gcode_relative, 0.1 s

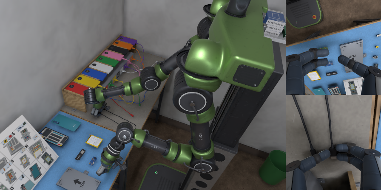R 599 -39 3, 7 -5 -100, 15 99 -4, 11, tips 0 -15 130, 12 14 131, -12 14 131. L 328 332 122, 8 1 -100, 34 94 3, 18, tips 0 18 129, 12 -17 131, -12 -17 131. Base. Camera 76 763 1063, 21 -70 -68, -92 -37 9

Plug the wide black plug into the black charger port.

T1 G91 G1 X0.0 Y0.0 Z0.0 A0.0 B0.0 C0.0 S0.0
T1 M100 (thumb) 0.0 1.6 -1.7
T1 M100 (index) 0.0 1.2 -1.8
T1 M100 (middle) 0.0 1.1 -1.8
T2 G91 G1 X0.0 Y0.0 Z0.0 A0.0 B0.0 C0.0 S18.3
